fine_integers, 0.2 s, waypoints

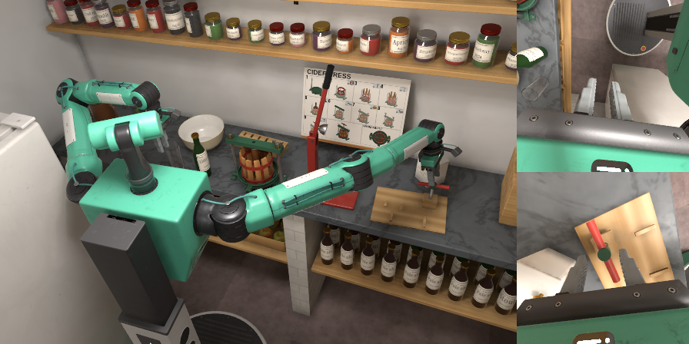R 623 -808 147, -6 -20 -98, -97 25 1, 47. L 318 100 400, 0 -2 -100, -99 14 0, 21. Base. Camera -681 -702 1341, 67 31 -67, 32 -94 -11
62312,-80805,14652,18119,-23411,1862,4670,31776,10022,40037,20515,-23596,162,2072,0,0,0

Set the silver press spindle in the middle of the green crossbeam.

62299,-80596,13959,18017,-23508,1949,4670,31798,10023,40030,20512,-23594,159,2072,-11,-4,-4
